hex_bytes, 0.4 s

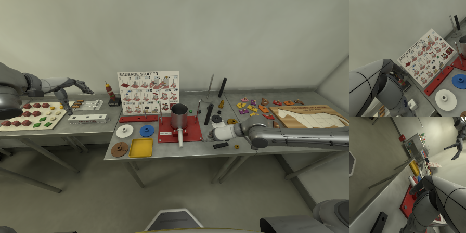R 216 571 368, -14 91 39, -99 -9 -14, 72, tips 9 -10 133, 16 110 135, 7 47 80, -11 44 71. L -405 324 400, 4 98 17, -20 17 -96, 104, tips 9 10 133, 25 -112 135, 6 -113 135, -11 -113 131. Base. Head -3 46. Camera 638, 0 72 69, 100 0 0

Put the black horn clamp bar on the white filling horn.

8DB54087084E99B7804C98008008008008008008008008008008008008028017FE800800800000800800800800800800800800800800800800800800800800800
